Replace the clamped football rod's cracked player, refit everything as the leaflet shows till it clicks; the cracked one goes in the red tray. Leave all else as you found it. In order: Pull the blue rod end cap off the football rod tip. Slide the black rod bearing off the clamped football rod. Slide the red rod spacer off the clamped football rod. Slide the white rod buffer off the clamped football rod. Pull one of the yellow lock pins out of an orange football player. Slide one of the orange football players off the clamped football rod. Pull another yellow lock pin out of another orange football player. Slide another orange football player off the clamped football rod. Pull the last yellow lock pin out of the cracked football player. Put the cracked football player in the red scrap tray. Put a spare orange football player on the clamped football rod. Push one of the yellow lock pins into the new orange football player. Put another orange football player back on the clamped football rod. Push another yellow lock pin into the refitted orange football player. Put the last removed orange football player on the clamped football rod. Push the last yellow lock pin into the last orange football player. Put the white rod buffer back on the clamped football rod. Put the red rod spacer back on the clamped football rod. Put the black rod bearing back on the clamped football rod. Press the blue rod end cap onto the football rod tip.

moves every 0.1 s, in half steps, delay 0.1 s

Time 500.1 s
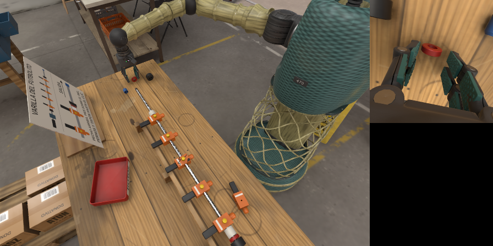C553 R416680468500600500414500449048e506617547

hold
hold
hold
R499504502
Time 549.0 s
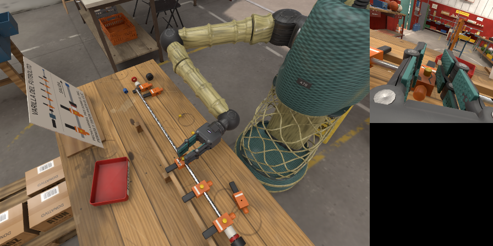C553 R495658328425500434434500575024e480628466

hold
hold
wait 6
R503490500
R503476500
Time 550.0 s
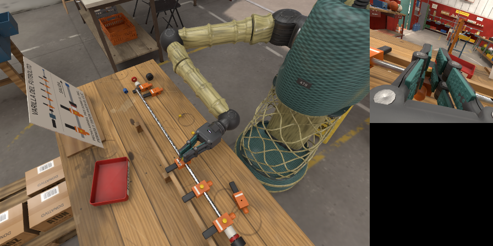C553 R495658328425500434434500575011e480628466

R503458500
R504444501
R506454502502500497500
R505468504508502493500
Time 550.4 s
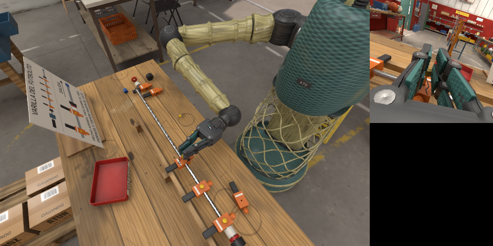C553 R496649328425501434434500575011e479623467

R510486507514500485500
R517500510520500477500
R520508513524500475500
R520510513526500472500
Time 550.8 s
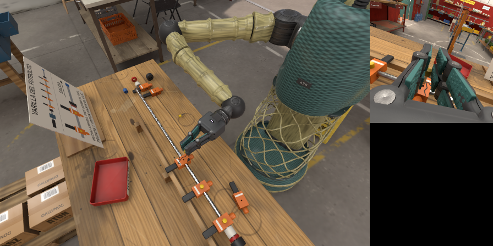C553 R498647330426517435434500576011e479617468

R520510513527500470500
R522508514527500470500
R522508514526500469500
R520508513526500469500
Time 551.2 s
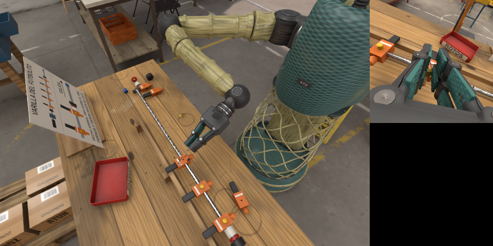C553 R503649333432545441434500575011e479611468

R520508513527500470500
R522508514526500472500e502484494
R522510514526500472500e501486496
R521510516526500469500e503490490
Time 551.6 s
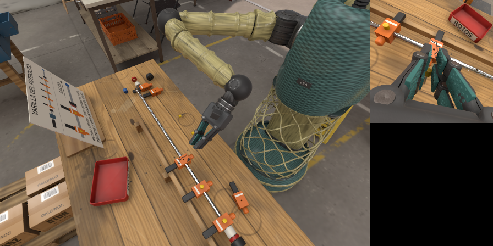C553 R507651336445568452434500575011e480607467

R520514513526502469500
R517520510524504471500
R513530510524506471500
R508536509524506471500
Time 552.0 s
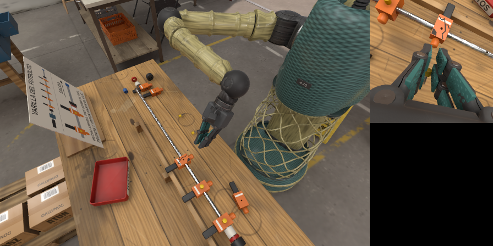C553 R511655339462586467436501577011e480606464

R507542508523508470500
R505546506523512470500
R504550505523512470500e498532479
R503550502522512471500
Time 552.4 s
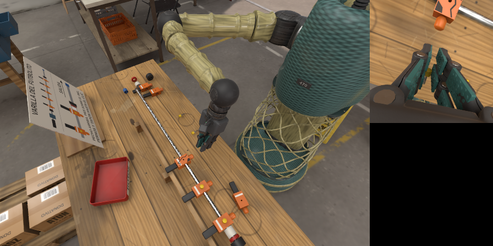C553 R513664340481597485442501582011e480610460

R503546502519510474500
R503540502516508479500
R503544502508506489500
R502550501504502495500
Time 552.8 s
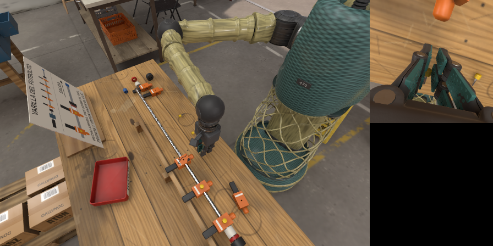C553 R513674341499600499448500585011e480615457

R500544500
R500528500
R502512501e498512499
R502504501500500500518
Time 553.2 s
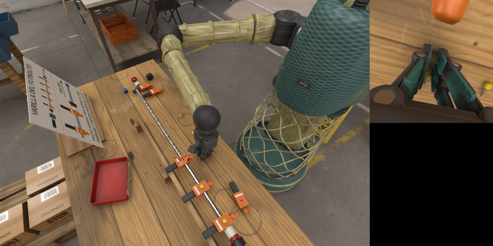C553 R513683341500600500448500586011e480619456

R500500500
hold
hold
hold
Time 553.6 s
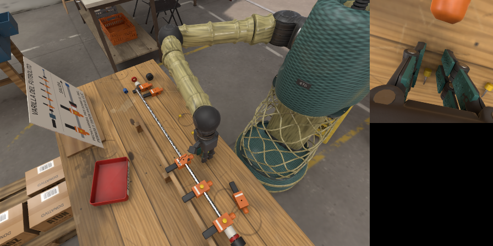C553 R513683341500600500448500586029e480619456

hold
R501488498
R501472498
R500448500
R502426501e500466503
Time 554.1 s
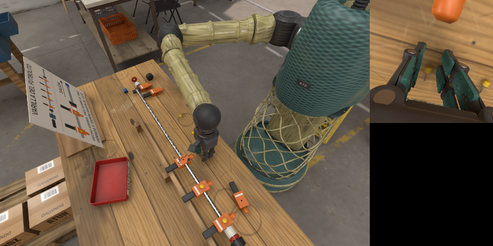C553 R513677341500600500448500586029e480616456

R500412500e502462497
R498410496500500500521e502462497
R485424486e504466488
R469446474e504474481
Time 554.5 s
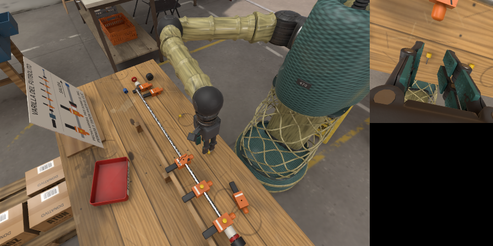C553 R512658340500600499448500586051e480608456

R456472462e504488475
R448490456e504498468
R458498463
R472500477
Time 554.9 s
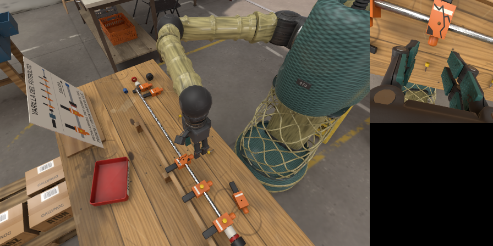C553 R502655332501600500448500586050e481606450

R488500489
hold
hold
hold
R502508501
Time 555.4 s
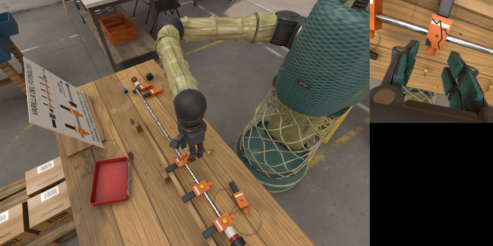C553 R500655331500600500448500586050e481606449

R500520500
R501534498
R501542498
R503536500
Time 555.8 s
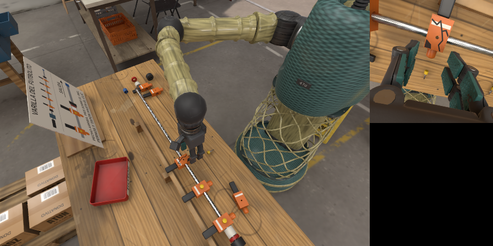C553 R500659331500600500448500586050e481608449

R501524498
R501512498
hold
hold
